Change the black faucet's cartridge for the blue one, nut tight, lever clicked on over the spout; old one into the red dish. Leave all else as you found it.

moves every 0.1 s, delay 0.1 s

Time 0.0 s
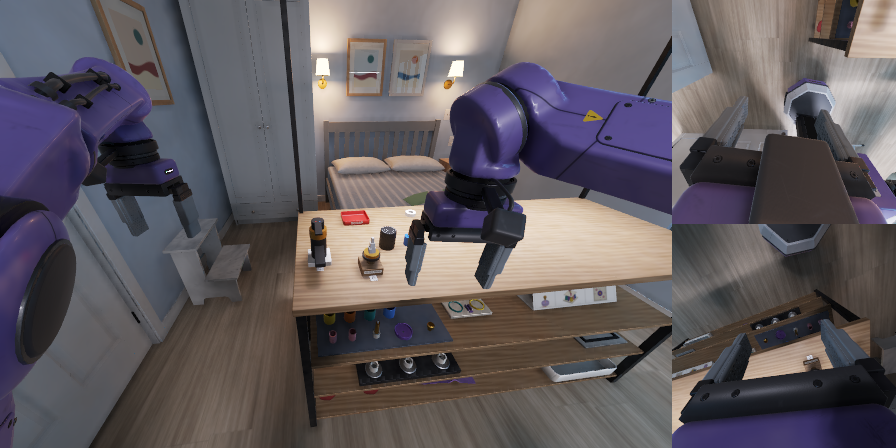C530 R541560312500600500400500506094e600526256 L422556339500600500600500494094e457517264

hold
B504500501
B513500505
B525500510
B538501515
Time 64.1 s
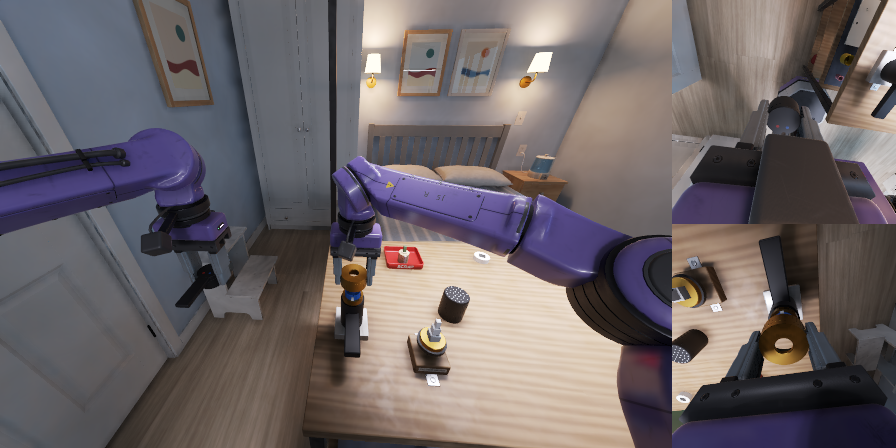C530 R510589341500600500400500506056e574541287 L442576329500600500600500494041e396529259

R500522500
R500517500
R500514500
R500511500
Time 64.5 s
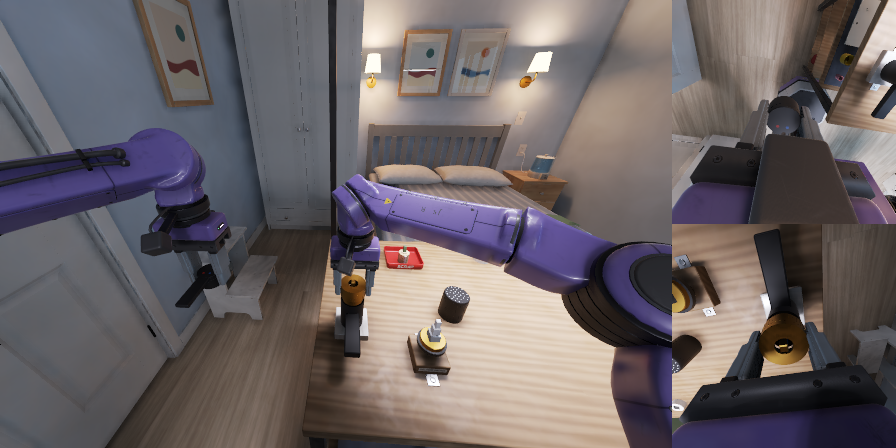C530 R510596341500600500400500506056e576544289 L442576329500600500600500494041e396529259

R500507500
hold
R500502500
hold
hold
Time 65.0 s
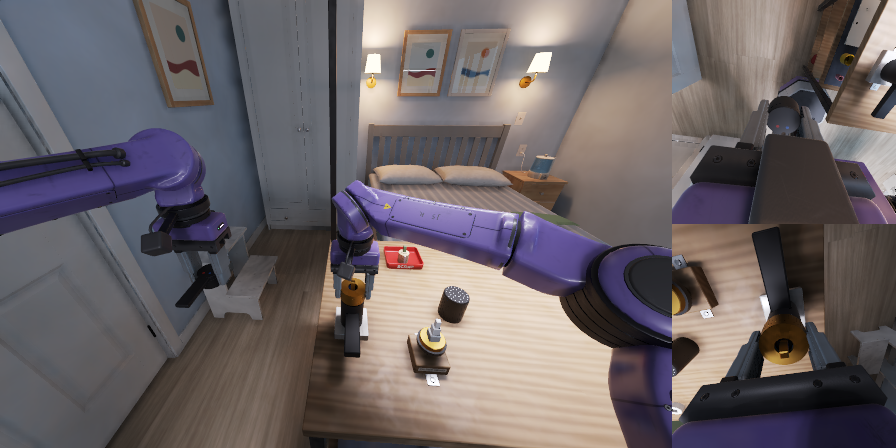C530 R510598341500600500400500506056e576545290 L442576329500600501600500494041e396529259

R500502500500522500500
R500502500500544500500
R500502500500561500500
R500502500500567500500
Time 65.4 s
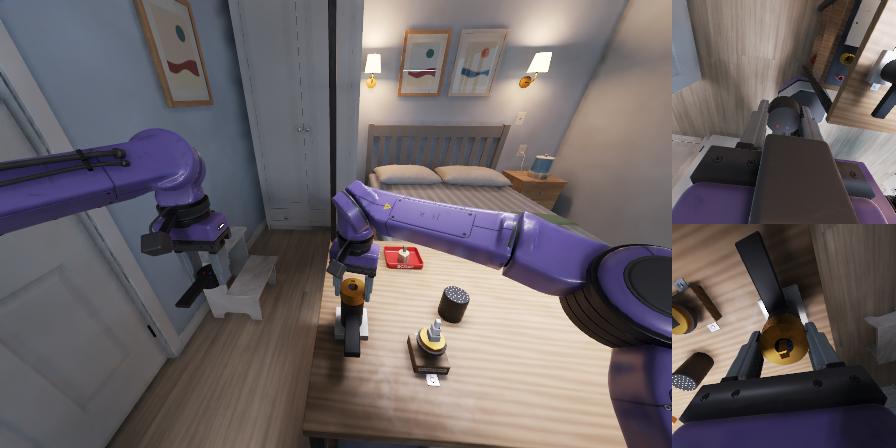C530 R510598341500600500406500533056e576545290 L442576329500600500600500494041e396529259

R500502500500569500500
R500502500501569500500
R500502500501569500500
R500502501500569500500
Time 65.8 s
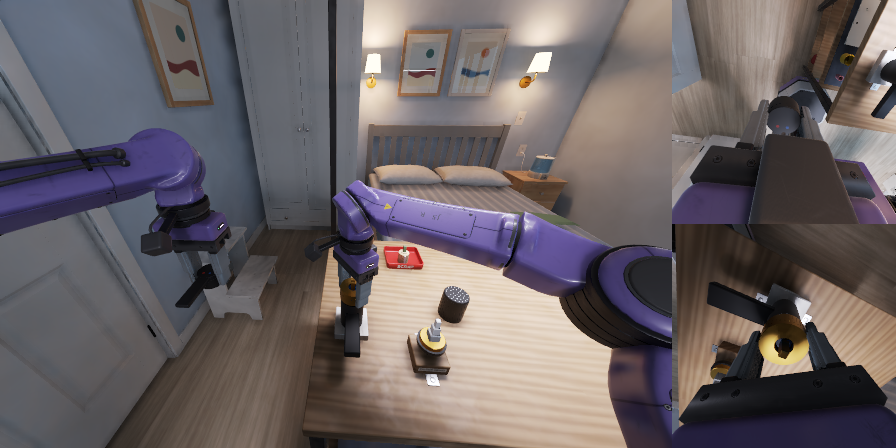C530 R510598341500600500457500590056e577545290 L442576329500600500600500494041e396529259

R500502501500569500500
R500502501500569500500
R500502501500570500500
R500502501500570499500
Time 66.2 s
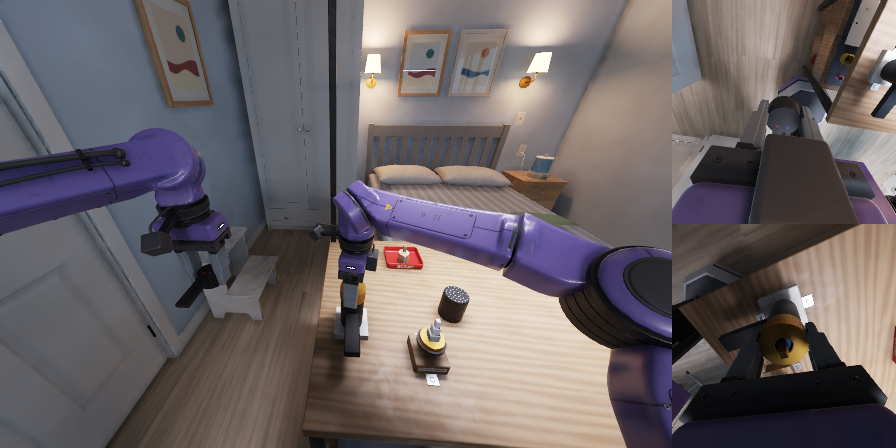C530 R510599341500600500533500594056e577546291 L442576329500600501600500494041e396529259

R500502501500570499500
R500502501500569499500
R500502501500569499500
R500502501500569499500
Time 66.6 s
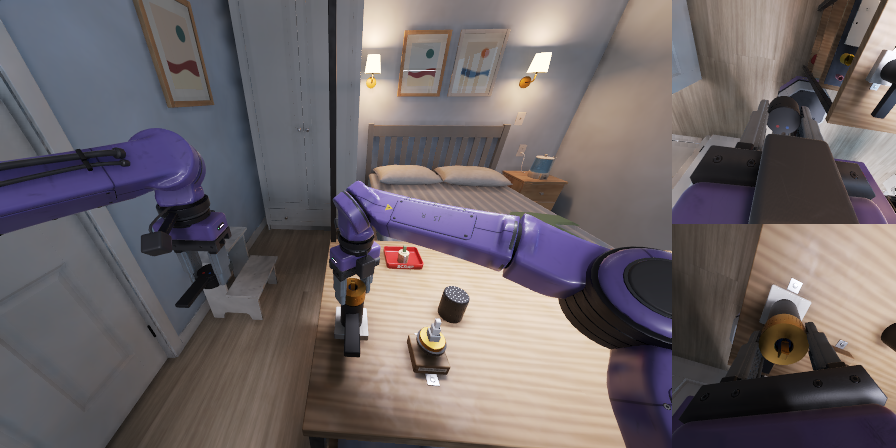C530 R510599341500600500591500542056e577546291 L442576329500600501600500494041e396529259

R500502501500570499500
R500502501500570499500
R500502501500570500500
R500502501500569500500
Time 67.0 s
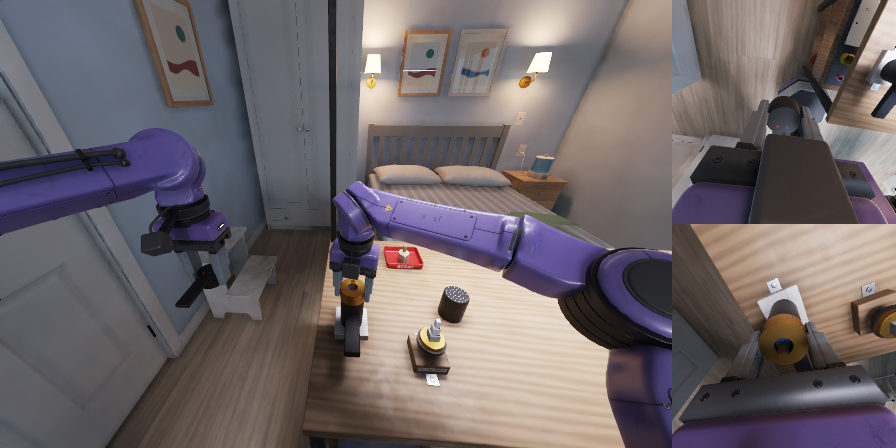C530 R510599341500600500594500465056e577547291 L442576329500600501600500494041e396529259

R500502501499569500500
R500502501499569500500
R501502501499569500500
R501502501499570500500
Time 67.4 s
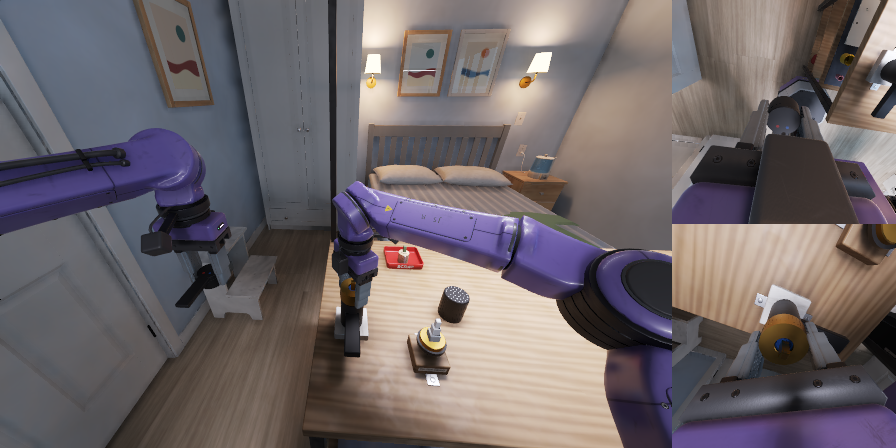C530 R510599341500600501541501409056e578547291 L442576329500600501600500494041e396529259

R501502501499570500500
R501502501499570500500
R500502501500569500500
R500502500500566500500
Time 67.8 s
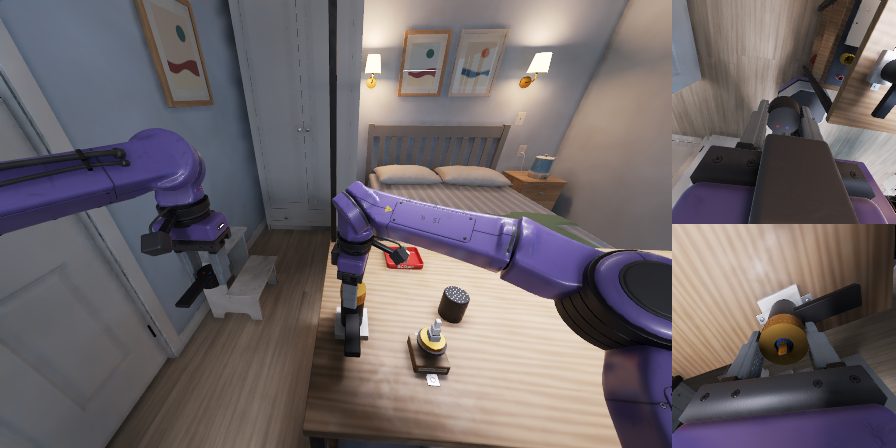C530 R510599341500600500464501407056e578548292 L442576329500600501600500494041e396529259

R500502500500547500500
R500502500500526501500
hold
hold
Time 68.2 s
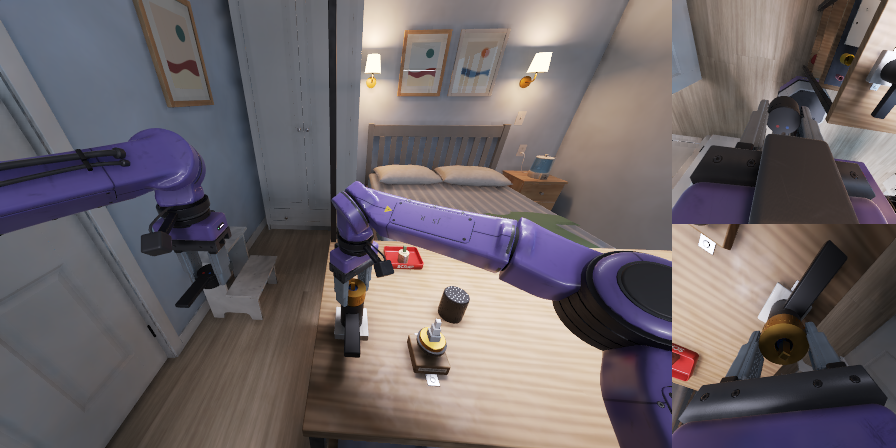C530 R510599341500600500423501436056e578549292 L442576329500600500600500494041e396529259

hold
hold
R500502500500501500511
hold
hold
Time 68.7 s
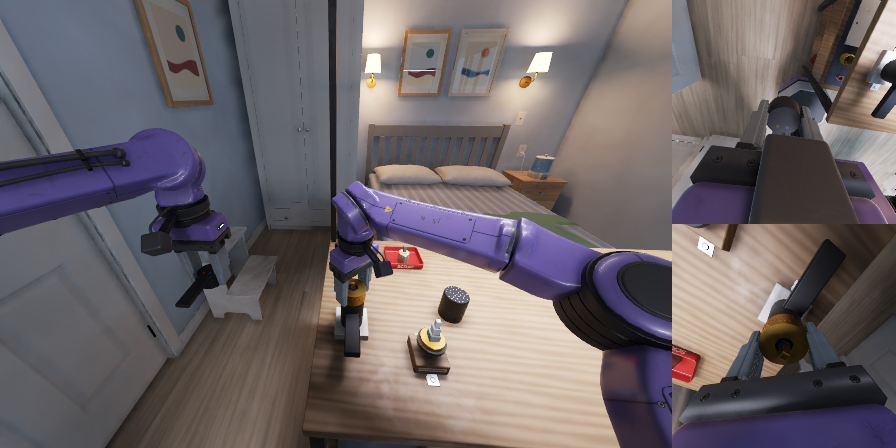C530 R510599341500600500422501437056e578549292 L442576329500600500600500494041e396529259

hold
R500499500500487501500
R500499500500465501500
R501500500500445500500
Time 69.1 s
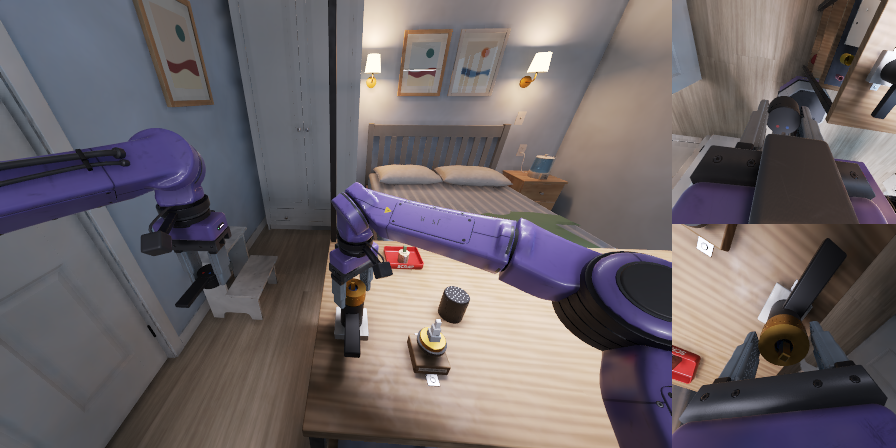C530 R510599341500600500424500435067e578549292 L442576329500600500600500494041e396529259

R501500500500433500500
R500500500500429500500
R500499500500428500500
R500499500500427500500
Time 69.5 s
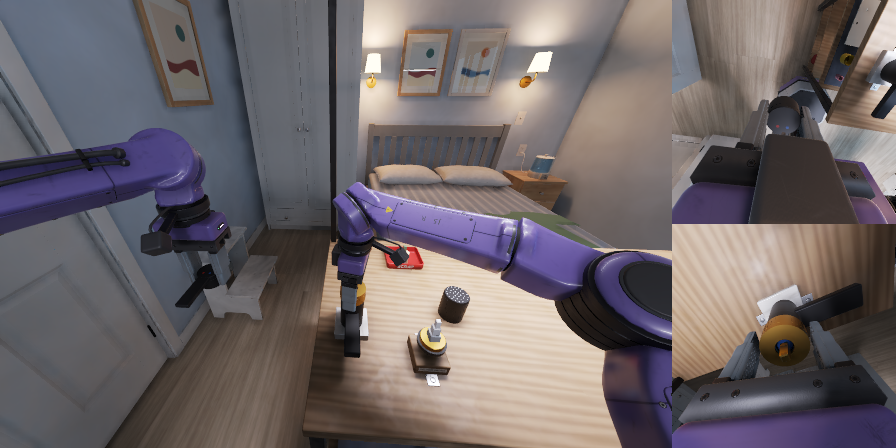C530 R510599341500600500482500402067e578548291 L442576329500600500600500494041e396529259

R500499500500427500500
R500499500500427500500
R500500499500428500500
R500500499500428500500
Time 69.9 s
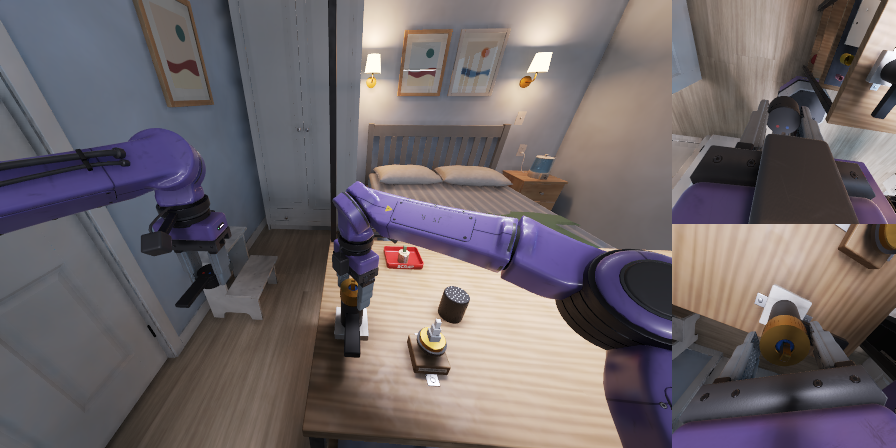C530 R510599341500600500561500421067e577547291 L442576329500600500600500494041e396529259

R500500499500428500500
R500500500500427500500
R500500500500427500500
R500499500500427500500
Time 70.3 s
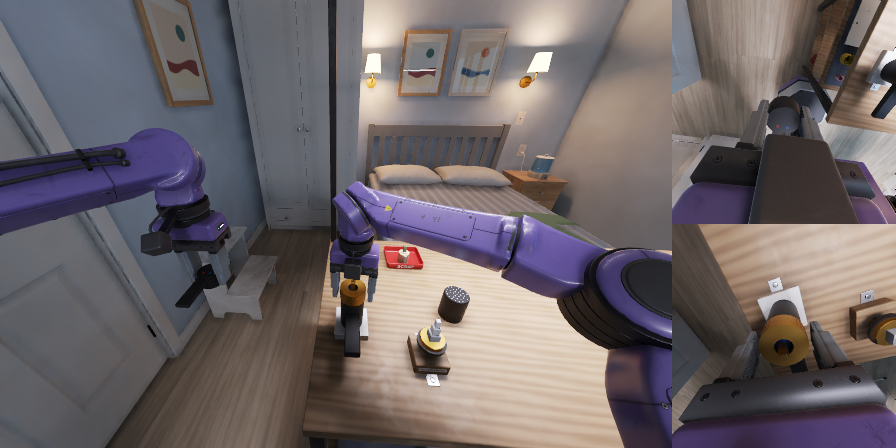C530 R510599341500600500600500492067e577547291 L442576329500600500600500494041e396529259

R500499500500427500500
R500499500500428500500
R500500500500428501500
R500500500500428501500
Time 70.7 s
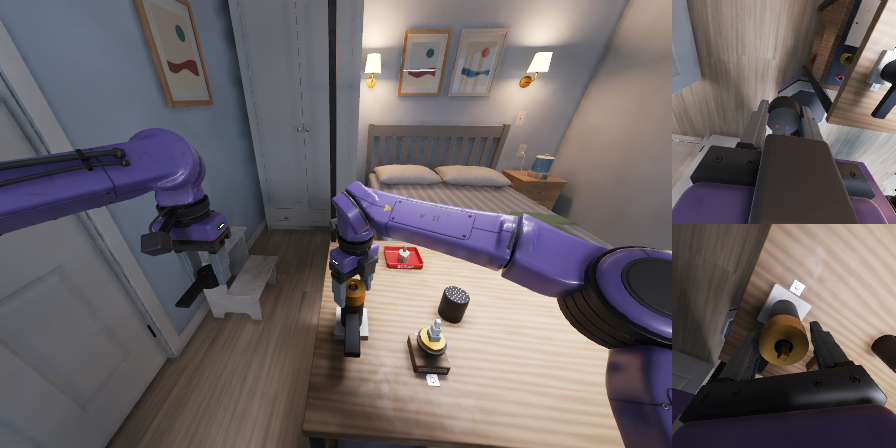C530 R510599341501600500572500569067e577546290 L442576329500600500600500494041e396529259

R500500500500427500500
R500499500500427500500
R500499500500427500500
R500499500500440500500
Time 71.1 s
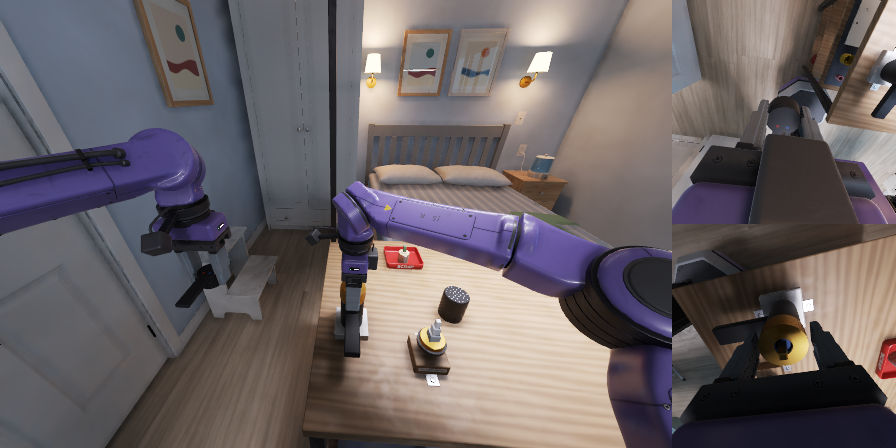C530 R510599341500600500497500600067e577546290 L442576329500600500600500494041e396529259

R501500500500462500500
hold
hold
R500500499500499500460
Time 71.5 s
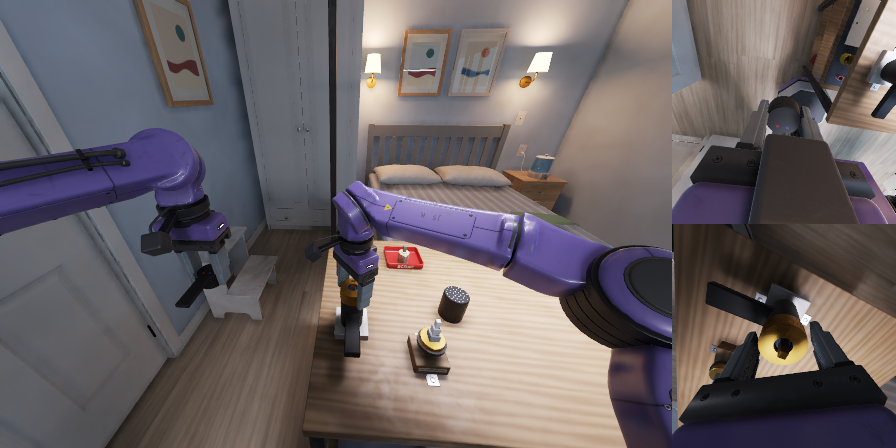C530 R510599341500600500446500584067e577546290 L442576329500600500600500494041e396529259

R500500499500500500460
R500500500500500500460
R500500500500500500490
R500500500500513500490
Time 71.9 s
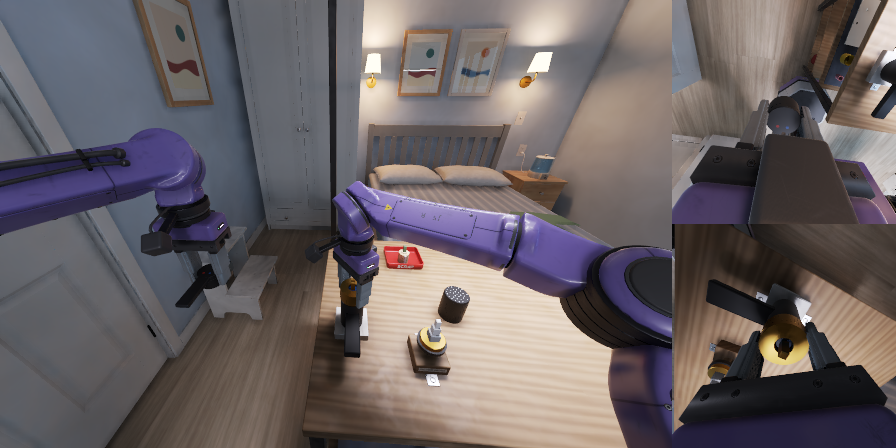C530 R510599341500600500446500584056e577546290 L442576329500600500600500494041e396529259

R500500500500535500490
R500500500500556500500
R500500500500567500500
R500500500500571500500
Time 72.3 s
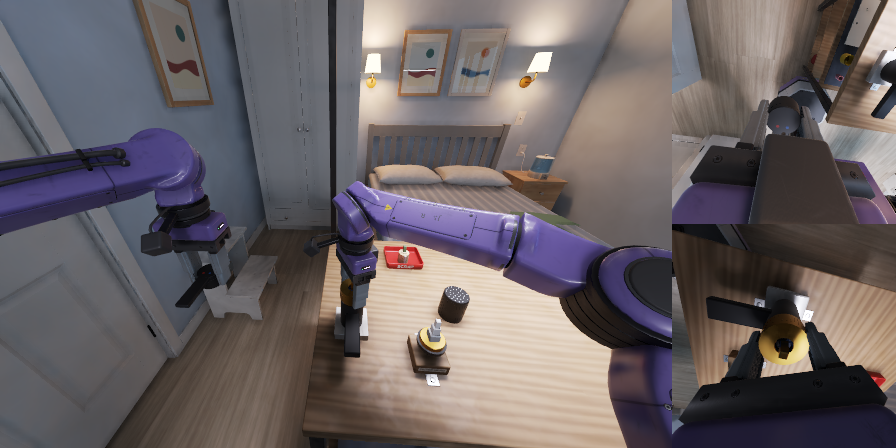C530 R510599341500600500474500597056e577546290 L442576329500600500600500494041e396529259

R500500500500572500500
R500500501500573500500
R500500501500573500500
R500500501500573500500
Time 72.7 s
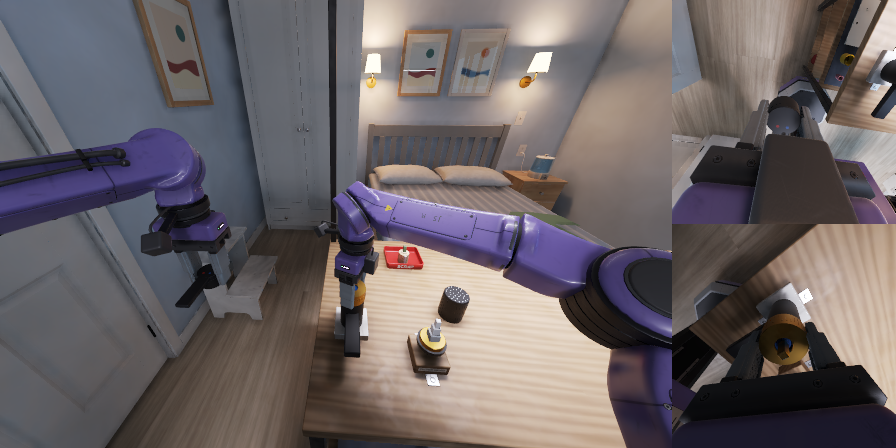C530 R510599341500600500553500585056e577546290 L442576329500600500600500494041e396529259

R500500501500573500500
R500500501500572500500
R500500501500572500500
R500500501500573500500
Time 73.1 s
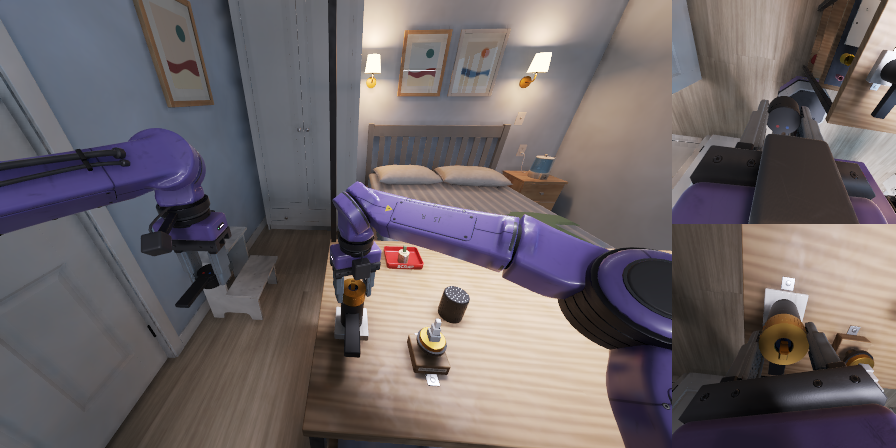C530 R510599341500600500599500517056e577547291 L442576329500600500600500494041e396529259

R500500501500573500500
R500500501500573500500
R500500501500573500500
R501500501500573500500
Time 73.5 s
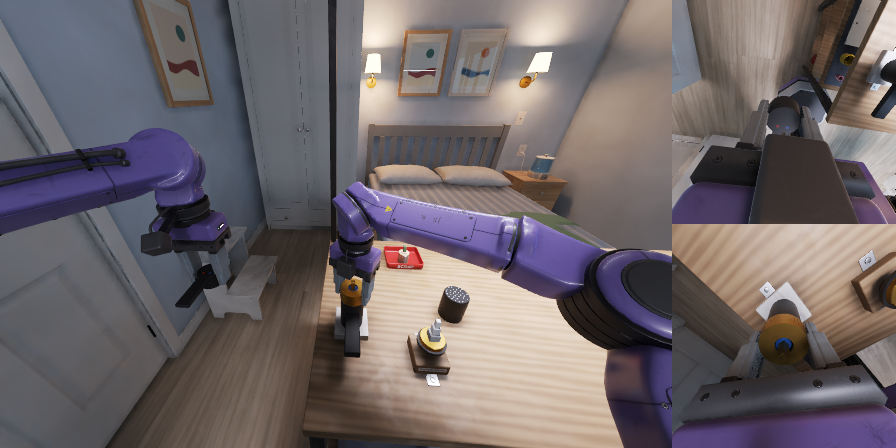C530 R510599341500600500579500438056e578547291 L442576329500600500600500494041e396529259

R501500501500573500500
R501500501500572500500
R501500501500572500500
R501500501500573500500
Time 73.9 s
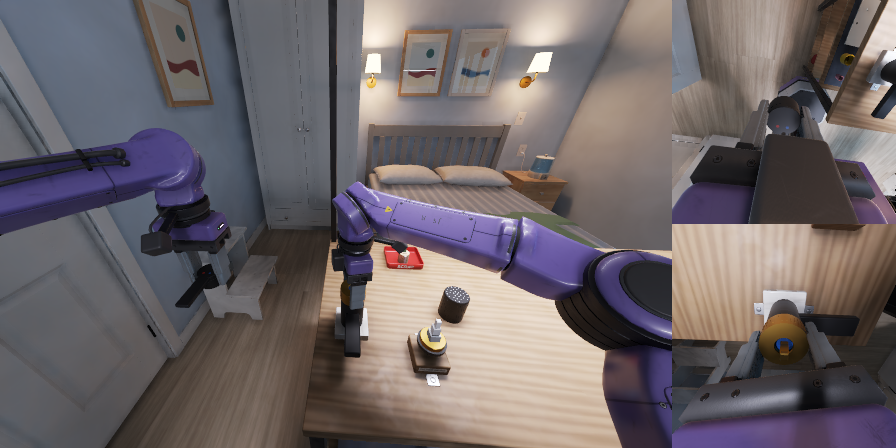C530 R510599341500600500507500400056e578548291 L442576329500600500600500494041e396529259

R501500500500573500500
R501500500500560500500
R501500500500538500500
hold
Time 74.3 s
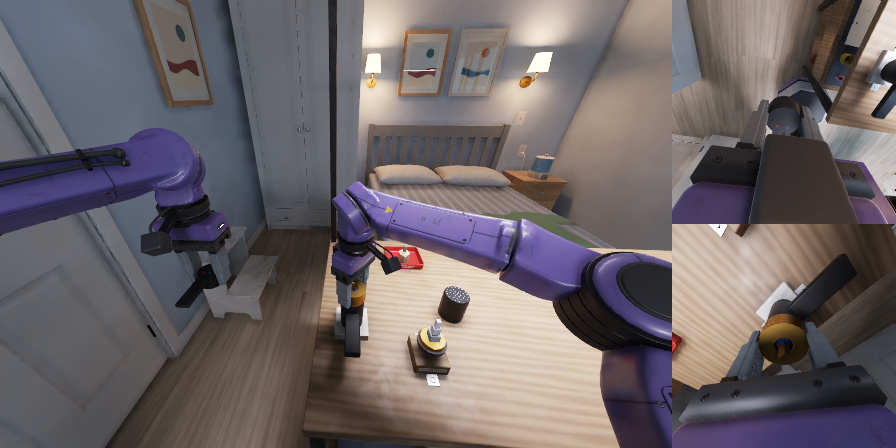C530 R510599341500600500433500426056e578549292 L442576329500600500600500494041e396529259

hold
hold
hold
R501500500500500500511
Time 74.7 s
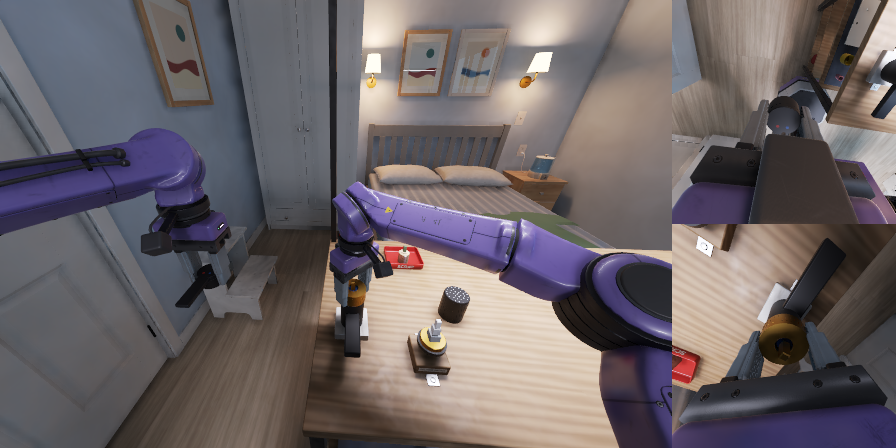C530 R510599341500600500422500437056e578549292 L442576329500600500600500494041e396529259

hold
R500499500500496500500
R499499500500477500500
R499499500500454500500
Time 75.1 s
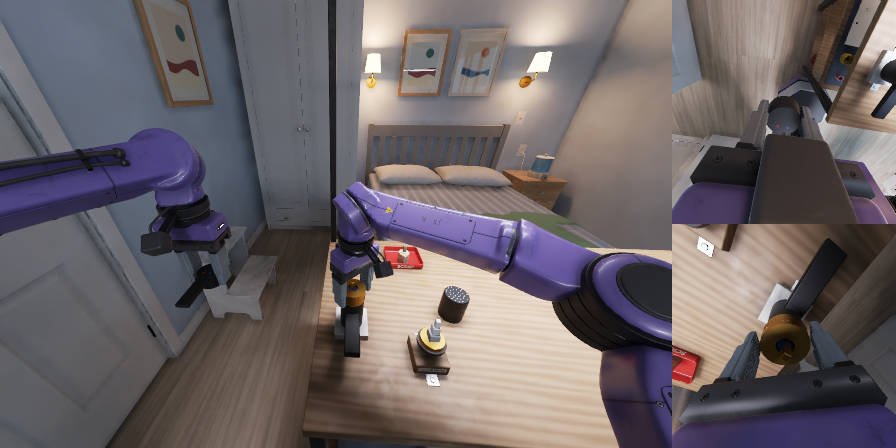C530 R510599341500600500423500437067e578549292 L442576329500600500600500494041e396529259

R500500500500437500500
R500500500500430500500
R500500499500428500500
R500500499500428500500
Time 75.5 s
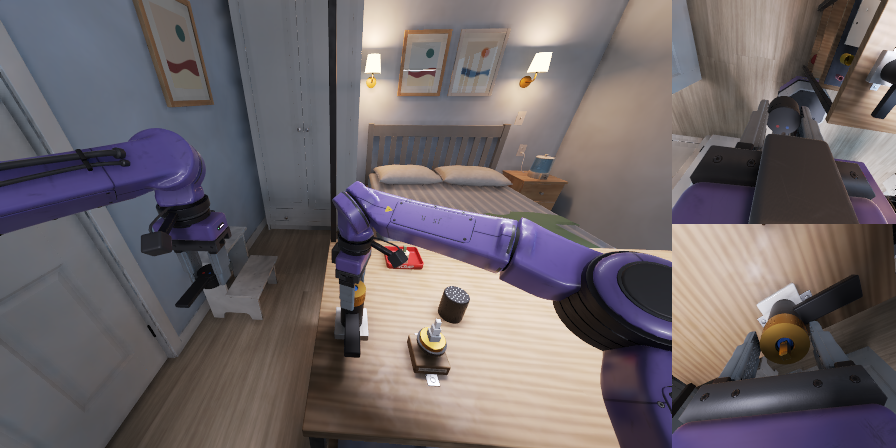C530 R510599341500600500472500404067e578549292 L442576329500600500600500494041e396529259

R500500499500428500500
R500500500500428500500
R500500500500427500500
R500500500500427500500
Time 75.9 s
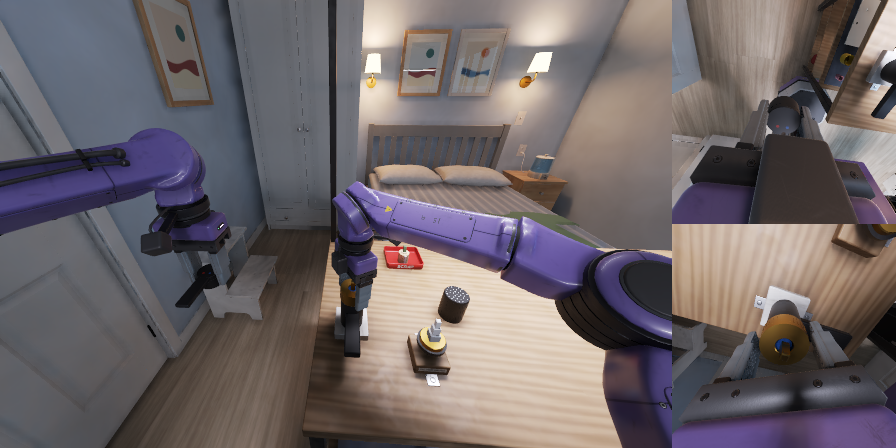C530 R510599341500600500552500415067e578548291 L442576329500600500600500494041e396529259

R500500500500427500500
R500500500500427500500
R501500500500428500500
R500500500500428500500
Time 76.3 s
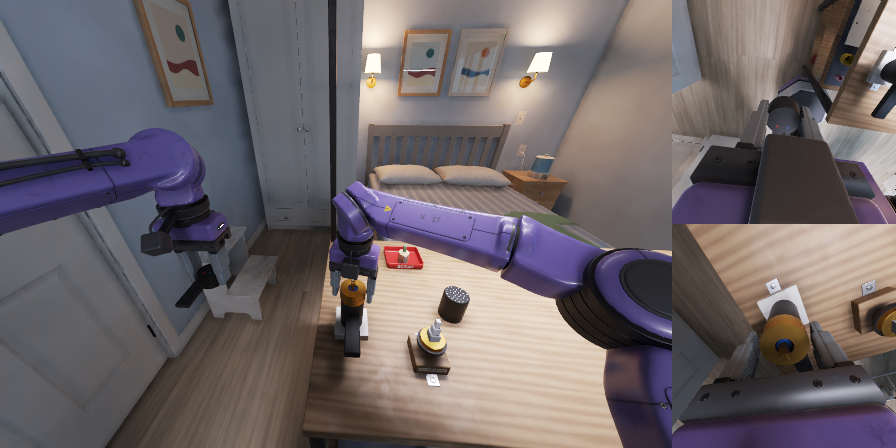C530 R510599341500600500598500482067e577547291 L442576329500600500600500494041e396529259

R500500500500428500500
R500499500500427500500
R500499500500427500500
R500500500500427500500
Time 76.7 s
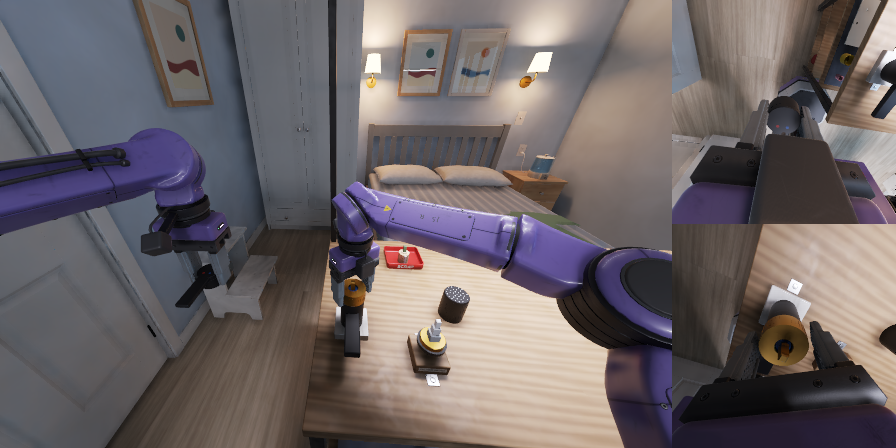C530 R510599341500600500579500561067e577546291 L442576329500600500600500494041e396529259

R500500499500427500500
R500500499500428500500
R501500500499428500500
R501500500499432500500
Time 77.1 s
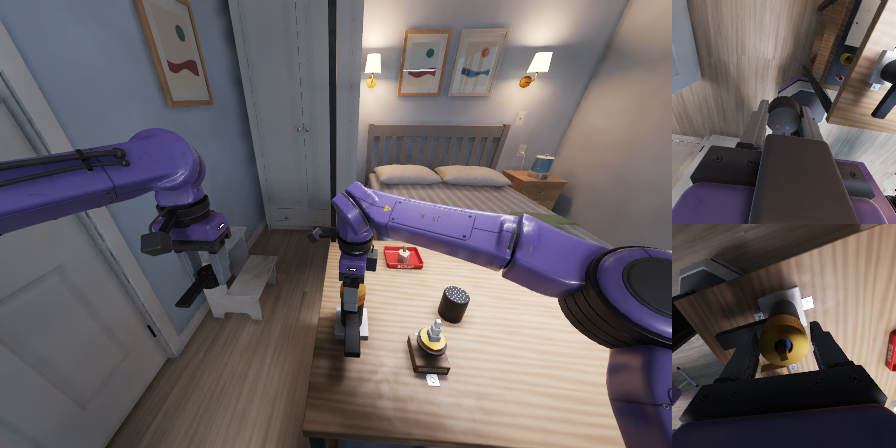C530 R510599341500600500507500600067e577546290 L442576329500600500600500494041e396529259

R500500500500451500500
R500499500500473500500
hold
R500499500500497500460
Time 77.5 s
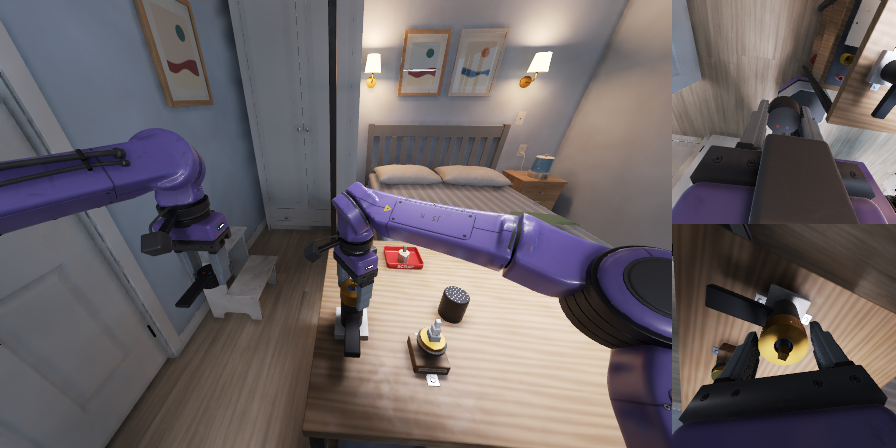C530 R510599341500600500448500585067e577546290 L442576329500600500600500494041e396529259

R500500500500500500460
R500500500500500500460
R500500500500500500490
R500500500500504500490
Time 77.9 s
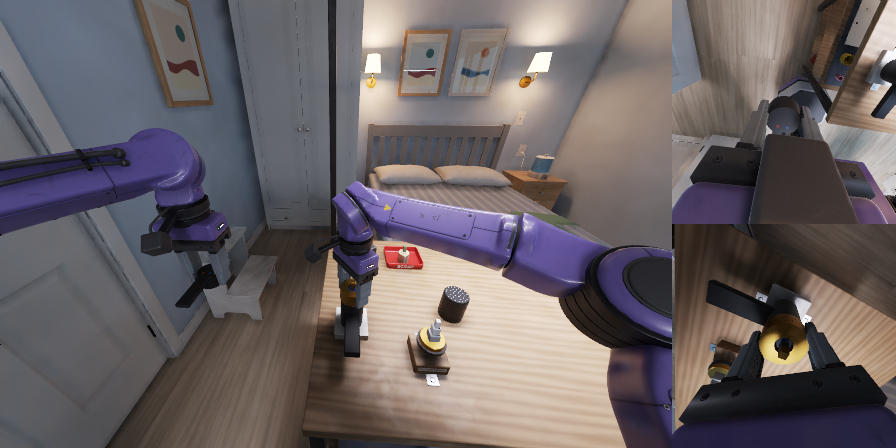C530 R510599341500600500446500584055e577546290 L442576329500600500600500494041e396529259

R500500500500523500490
R500500500500546500500
R500500500500563500500
R500500500500570500500
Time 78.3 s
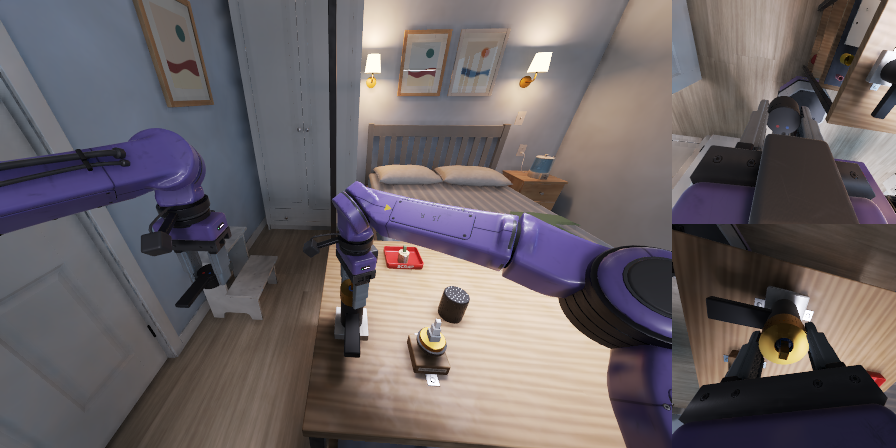C530 R510599341500600500474500597055e577546290 L442576329500600500600500494041e396529259

R500500500500572500500
R500500501500572500500
R500500501500572500500
R500500501500573500500
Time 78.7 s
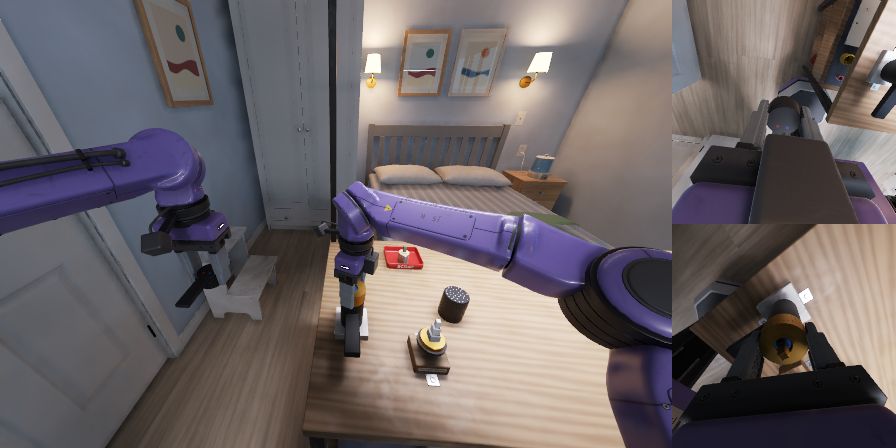C530 R510599341500600500553500585056e577546291 L442576329500600500600500494041e396529259

R500500501500573500500
R500500501500573500500
R500500501500572500500
R500500501500572499500
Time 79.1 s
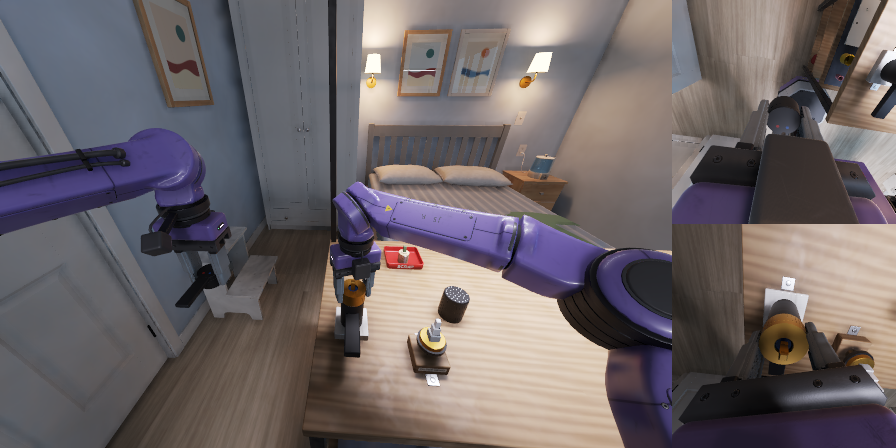C530 R510599341500600500599500517056e577547291 L442576329500600500600500494041e396529259

R500500501500573499500
R500500501500573499500
R500500501500573499500
R501500501500572499500
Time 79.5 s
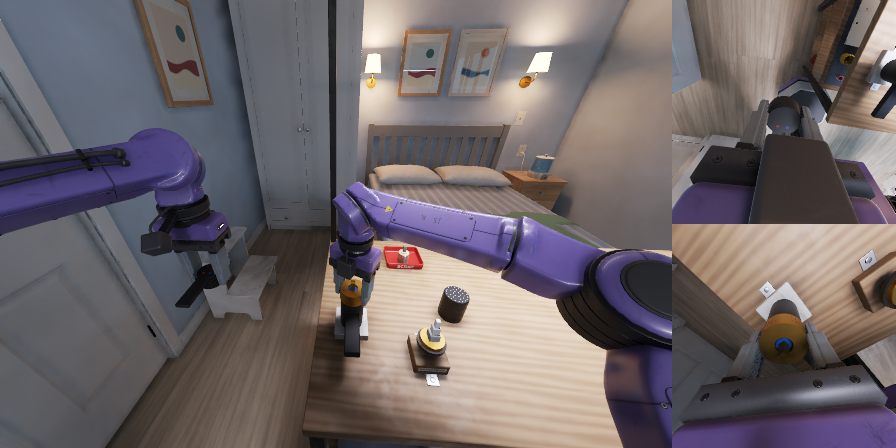C530 R510599341500600500579500438056e578548291 L442576329500600501600500494041e396529259

R501500501500572499500
R501500501500573499500
R501500501500573500500
R501500501499573500500
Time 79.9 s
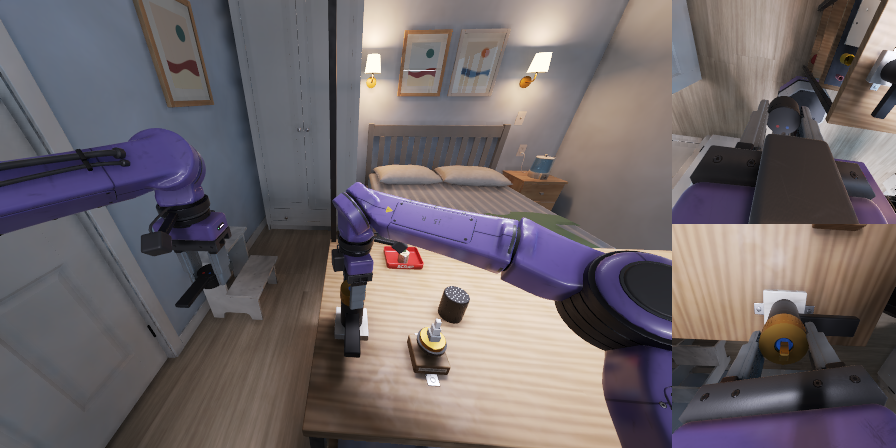C530 R510599341500600500507500400056e578548291 L442576329500600500600500494041e396529259

R501500500499573500500
R501500500499569500500
R501500500499550500500
hold
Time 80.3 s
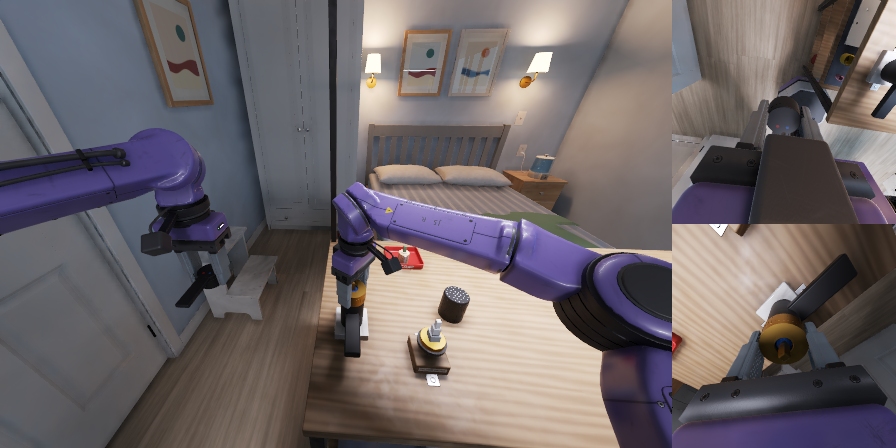C530 R510599341500600501432500426056e578549292 L442576329500600500600500494041e396529259

hold
hold
hold
hold
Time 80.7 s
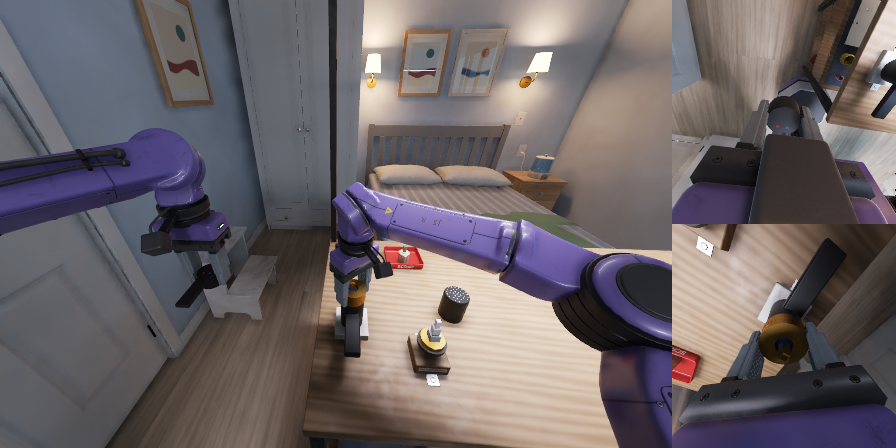C530 R510599341500600501422500437056e578550292 L442576329500600500600500494041e396529259

R500500500499500500512
hold
hold
hold
R500500499500487500500
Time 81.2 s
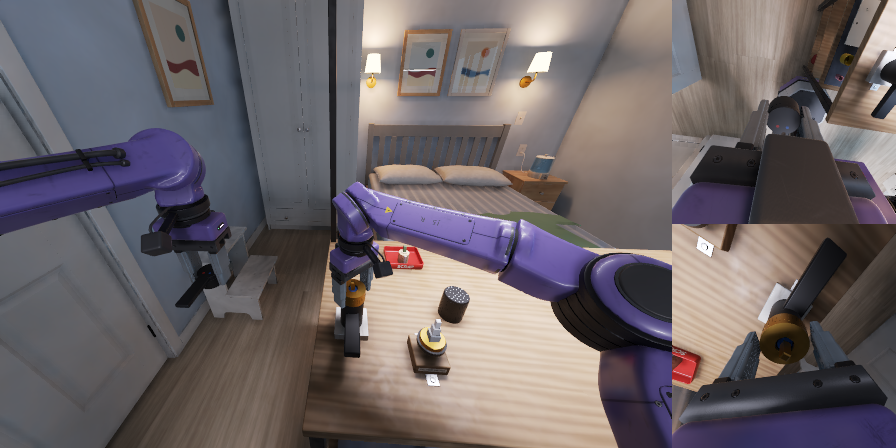C530 R510599341500600500422500437068e578550292 L442576329500600500600500494041e396529259

R500500500500465500500
R500500500500445500500
R500500500500433500500
R500500500500429500500
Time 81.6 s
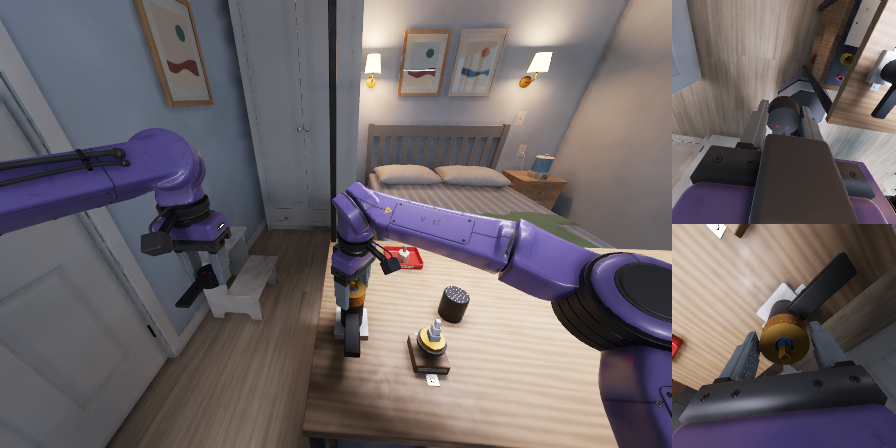C530 R510599341500600500445500417068e578549292 L442576329500600500600500494041e396529259

R500500500500428500500
R500500500500427500500
R500500500500427500500
R500500499500427500500
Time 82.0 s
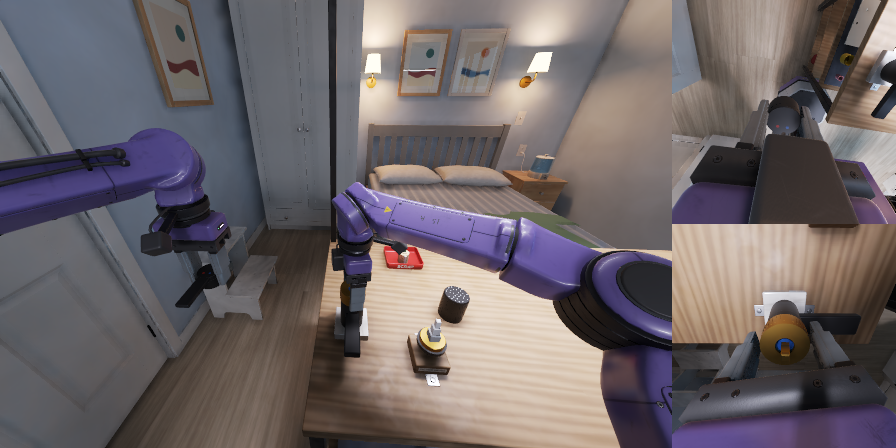C530 R510599341500600500524500403068e577548291 L442576329500600500600500494041e396529259

R500500499500428500500
R500499500500428500500
R501499500500428500500
R500500500500427500500
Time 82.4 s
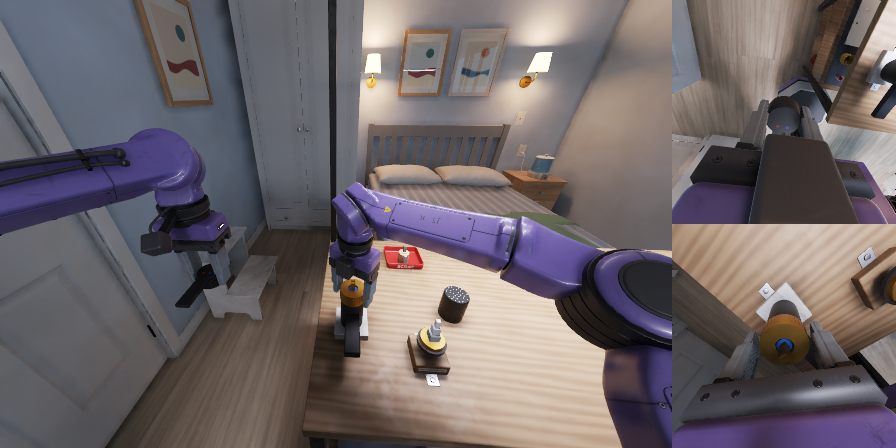C530 R510599341500600500588500452068e577547291 L442576329500600500600500494041e396529259

R500500500500427500500
R500500500500427500500
R500500500500427500500
R500500500500428500500
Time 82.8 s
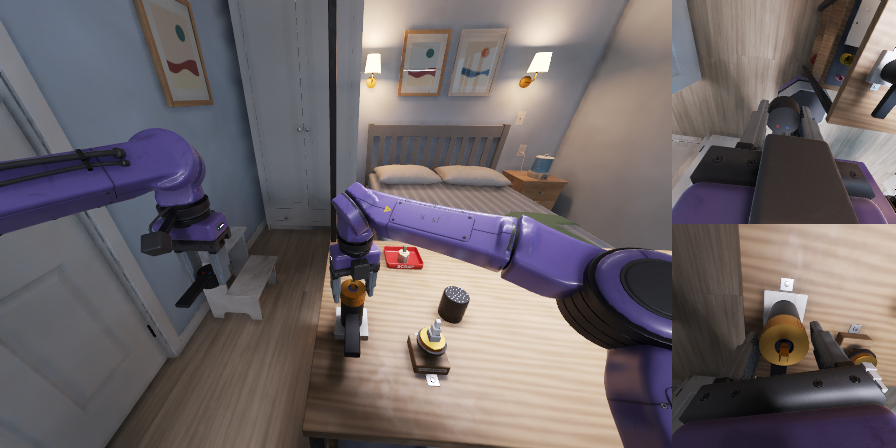C530 R510599341500600500594500534068e577547291 L442576329500600500600500494041e396529259

R500500500500428500500
R500500500499428500500
R500500499499427500500
R500500499500427500500
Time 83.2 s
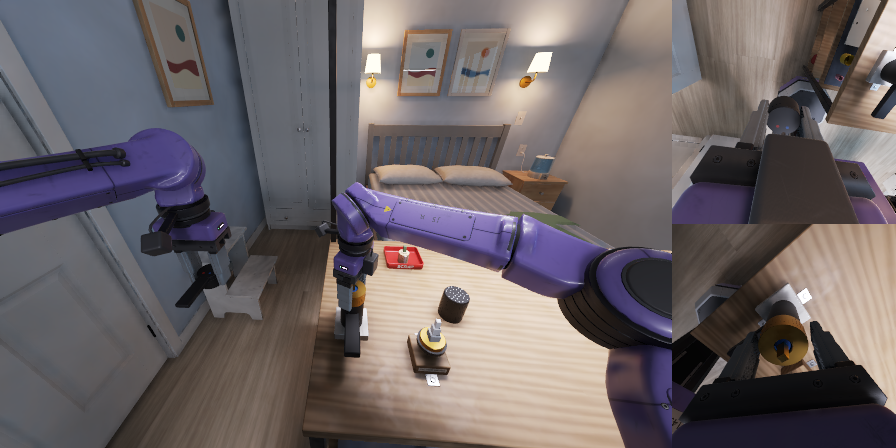C530 R510599341500600500538500592068e577546291 L442576329500600500600500494041e396529259

R501499500500427500500
R501499500500440500500
R501499500500462500500
R500500500
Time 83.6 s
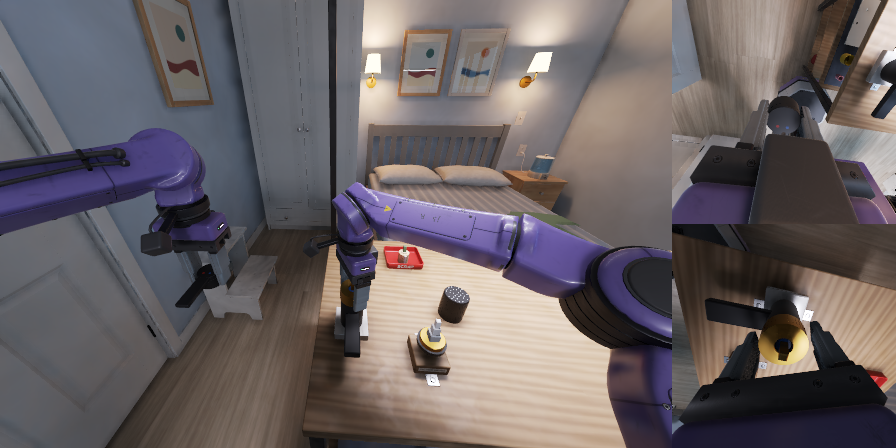C530 R510599341500600500459500591068e577546290 L442576329500600500600500494041e396529259

hold
R500500500500499500460
R500500500500500500460
R500500500500500500460
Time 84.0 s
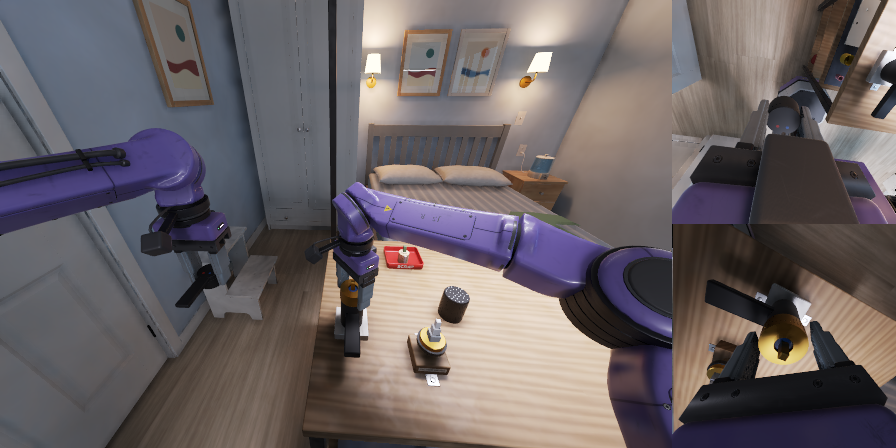C530 R510599341500600500446500584068e577546290 L442576329500600500600500494041e396529259

R500500500500501500490
R500500500500513500490
R500500500500535500490
R500500500500555500500
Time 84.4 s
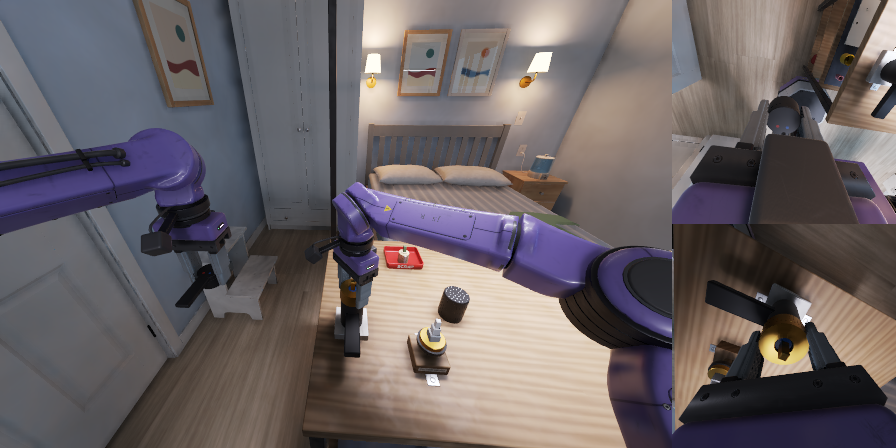C530 R510599341500600500448500586056e577546290 L442576329500600500600500494041e396529259

R500500500500567500500
R500500500500571500500
R500500500500572500500
R500500501500573500500
